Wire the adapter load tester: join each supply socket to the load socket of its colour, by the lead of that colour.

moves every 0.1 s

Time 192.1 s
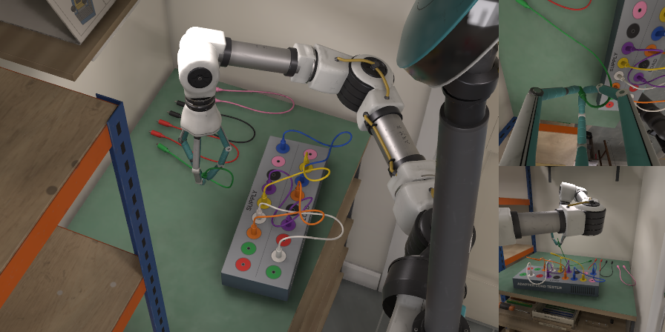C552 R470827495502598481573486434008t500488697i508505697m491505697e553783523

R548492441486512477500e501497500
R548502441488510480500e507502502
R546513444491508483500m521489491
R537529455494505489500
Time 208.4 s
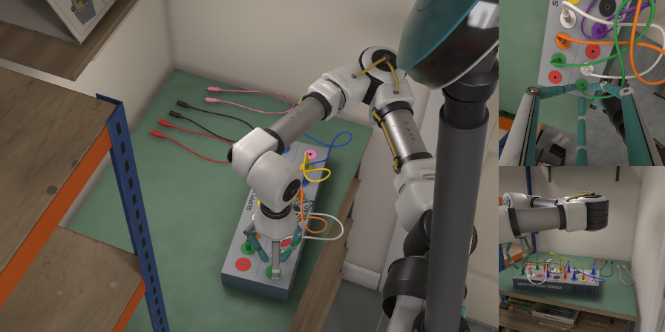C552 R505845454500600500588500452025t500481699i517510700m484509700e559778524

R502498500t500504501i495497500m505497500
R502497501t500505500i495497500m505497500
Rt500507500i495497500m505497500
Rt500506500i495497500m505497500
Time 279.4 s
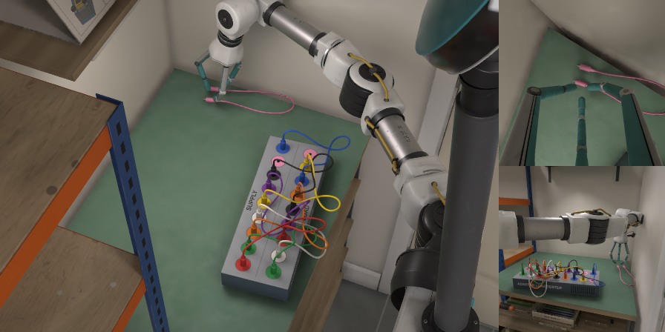C552 R470858590479597508590523463025t500481700i517509700m484509700e554790525

hold
R501498498
hold
hold
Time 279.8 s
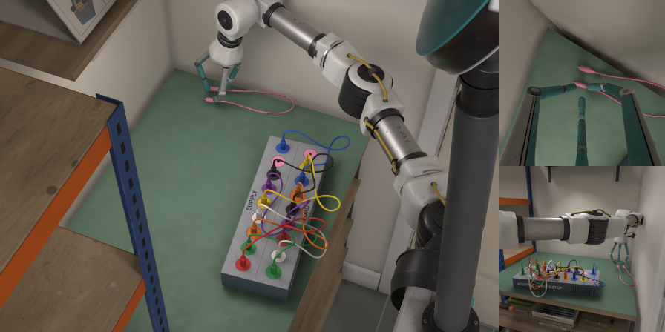C552 R470858590479597509590523463025t500481700i517509700m484509700e554790525

R500511499500495500500
R499523500500491500500
R499528500500492500500
R500523501
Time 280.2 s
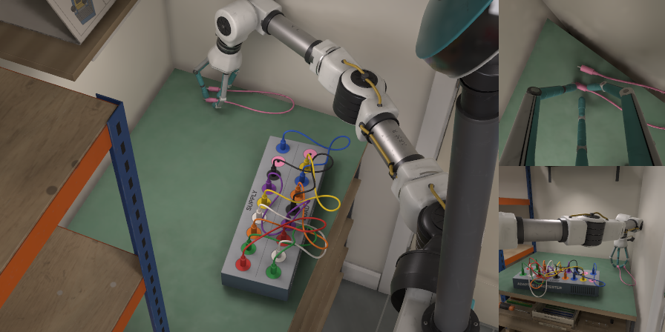C552 R468865590478597507593523471025t500481700i517509700m484509700e551793524

R500512501
R499506501501500501500t500499500
R500506501501500501500
R500506500501500502500t500497501
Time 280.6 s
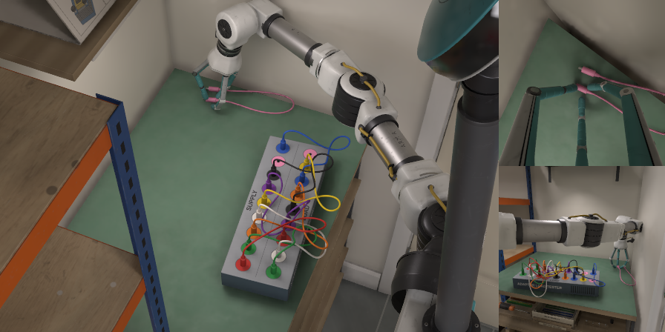C552 R468866591476597508592525471024t500483698i517510700m484509700e550794523

R501506500501500503500
R502506500501500504500t500499502m502499500
R502506501502500506500t500501500i496498499m504498499
R502506502503500508500t500506498i491496497m508495497
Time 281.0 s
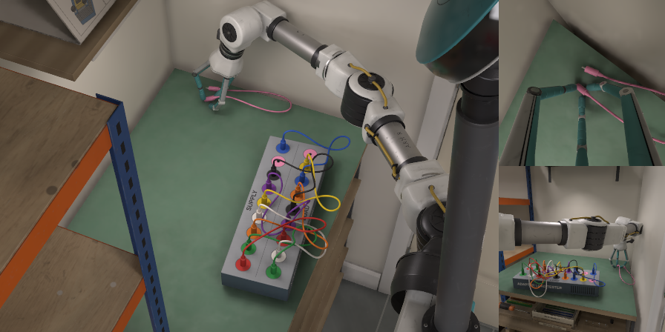C552 R466867590470595510591532473020t500483699i515508699m488507699e555796525

R502505503503501510500
R503504503503501511500
R504503504503501511500t500505499i495496499m504498499
R505502504503501511500t500506499m506497499
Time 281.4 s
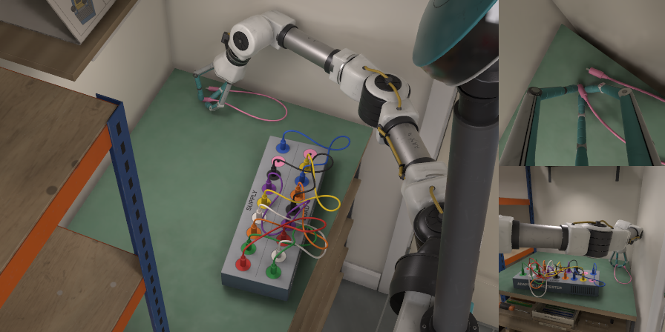C552 R464867590458590514586544475012t500485698i511507697m492504697e565799527

R506499504502501508500t500507499i494494499m507497498
R508494505501501506500t500508498i491493497m509496497
R508485506t500506498i491493497m506497498
R509476506m506498498
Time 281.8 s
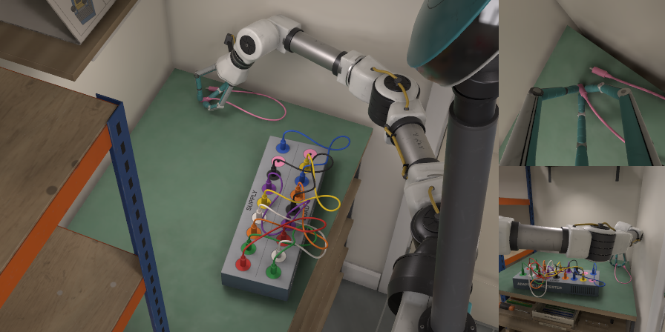C552 R463866589453587514584549476009t500487698i511506698m494503697e572800527

R509475508
R509479509t500506498i490493496m507497497
R503502500500500500500i489492496m508497497
hold
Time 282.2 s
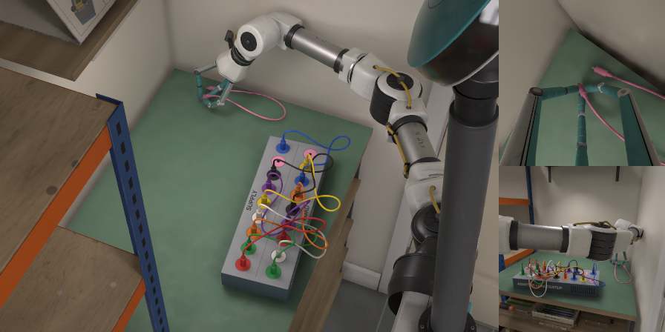C552 R463863589453587514584549476009t500487698i511506698m494503697e572799528

hold
R504502502t500507498i490492496
hold
R499500498500500500500
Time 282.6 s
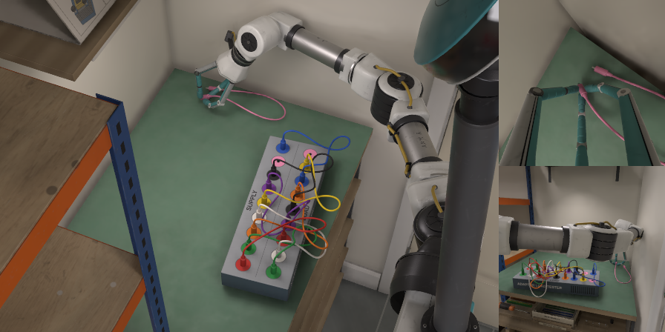C552 R463863589452587514584550476009t500487698i511506698m494503697e572799528

R498499494
R496499491
R496497489
hold
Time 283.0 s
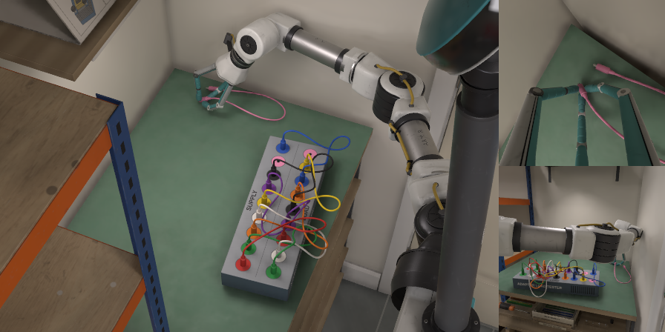C552 R462864587452587514584550476009t500487698i511506698m494503697e573799528

hold
hold
hold
Ri490491496m509498497
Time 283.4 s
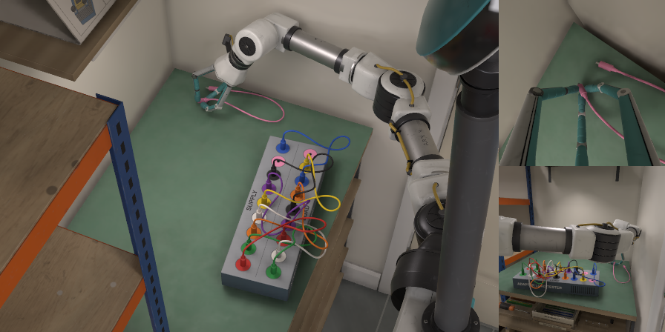C552 R462864586452587514584550476009t500487698i511506698m494503697e573798528

hold
hold
hold
R499492487
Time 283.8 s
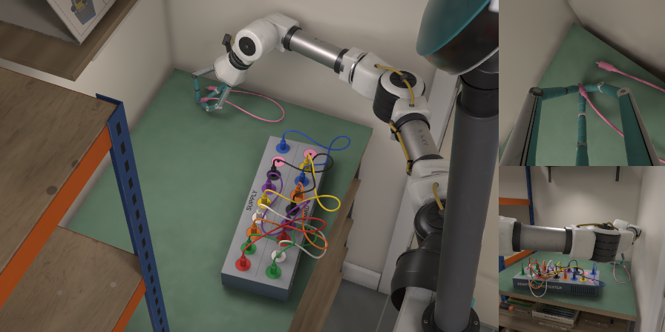C552 R462864586452587514584550476009t500487698i512505698m495504697e573798528

R496485473t500512496i481488492m513494494
R494474454t500515494i477486489m517491491
R493467441499501499500t500515494i476485489m517491491
R495462434493505497500
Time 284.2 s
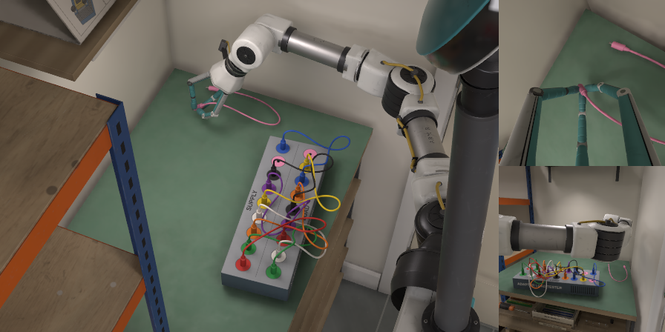C552 R460855571453587514584549475006t500489697i511505698m497503695e578796528

R497461432486511495500m516492493
R500460433480516492500
R503460433477519490500
R504460433475521487500
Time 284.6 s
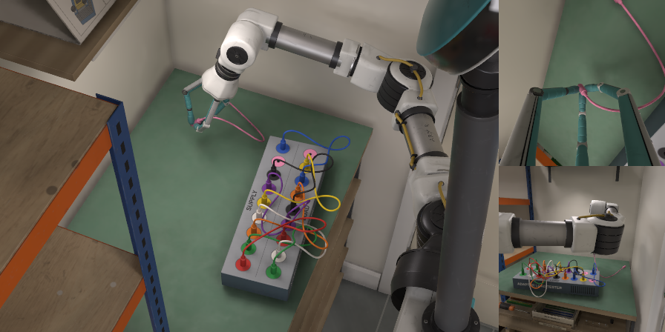C552 R461842547462593502580533450006t500489697i511505698m497503696e575791529

R506460434474523485500
R511461436475525483500
R519462441476525482500e481489497
R537468457477525481500e498490500
